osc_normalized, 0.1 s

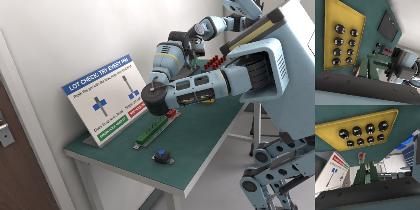R 445 -4 146, -20 73 -65, -96 -27 -1, 12. L 443 24 164, 17 -61 -77, 20 -75 63, 4. Base. Camera -161 1093 575, 56 -71 -44, -82 -55 -16

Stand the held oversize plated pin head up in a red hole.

[0.031, -0.042, 0.013, -0.006, -0.031, 0.014, 0.66, -0.011, 0.042, 0.031, 0.000, 0.000, 0.000, 0.99, 0.000, 0.000, 0.000]
